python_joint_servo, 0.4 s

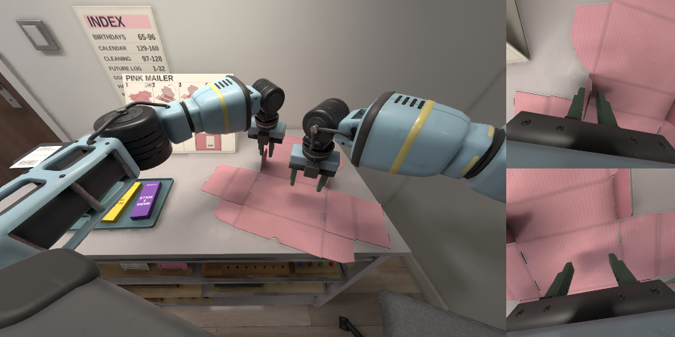R joints 131 8 -101 74 -83 82 -115, 582 -9 62, 8 -1 -100, 0 -100 1, 65. L joints 122 17 -87 58 83 -85 41, 688 141 66, 17 0 -99, 0 -100 0, 22. Torso joints 340. Base. Camera 215 28 427, 70 24 -67, 33 -95 0
right.servo_j([2.284, 0.143, -1.763, 1.292, -1.450, 1.427, -2.009])
right.gripper.move(0.065)
left.servo_j([2.137, 0.292, -1.527, 1.010, 1.445, -1.492, 0.717])
left.gripper.move(0.022)
torso.move(0.340)
base.move(0.000, 0.000, 0.000)

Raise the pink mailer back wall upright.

right.servo_j([2.239, 0.166, -1.797, 1.460, -1.494, 1.388, -1.862])
right.gripper.move(0.110)
left.servo_j([2.137, 0.305, -1.540, 1.032, 1.420, -1.491, 0.726])
